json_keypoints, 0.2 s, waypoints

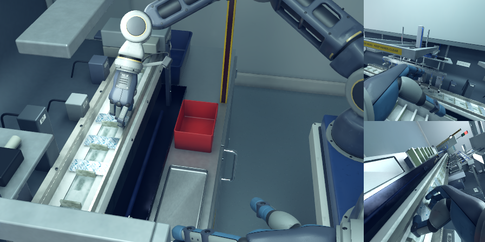R 762 -94 189, 14 0 -99, 1 100 0, 30, tips 13 10 91, 13 68 91, 5 37 62, -8 34 55. L 497 349 460, 64 -61 -46, -73 -66 -16, 81, tips 13 10 103, 18 -89 104, 3 -89 105, -11 -90 102. Camera 495 590 802, 14 -74 -65, -98 -18 0
{"right": {"points": [745.3, -93.7, 308.1, 761.3, -119.0, 189.3, 761.8, -69.1, 189.2], "thumb": [13.2, 9.9, 90.7], "index": [13.3, 68.1, 91.1], "middle": [5.0, 36.7, 62.2], "ring": [-8.3, 33.8, 55.4]}, "left": {"points": [420.0, 421.9, 515.6, 460.3, 315.8, 452.2, 534.3, 382.2, 467.8], "thumb": [12.6, 10.3, 103.3], "index": [17.8, -89.0, 104.3], "middle": [3.3, -89.5, 105.3], "ring": [-10.6, -90.1, 102.1]}}

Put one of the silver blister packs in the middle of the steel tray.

{"right": {"points": [745.4, -93.6, 294.3, 761.8, -119.1, 175.5, 762.1, -69.1, 175.4], "thumb": [13.0, 9.2, 90.6], "index": [13.3, 68.2, 91.1], "middle": [5.0, 36.7, 62.4], "ring": [-8.3, 33.8, 54.7]}, "left": {"points": [420.1, 421.7, 515.5, 460.5, 315.6, 452.1, 534.4, 382.0, 467.8]}}
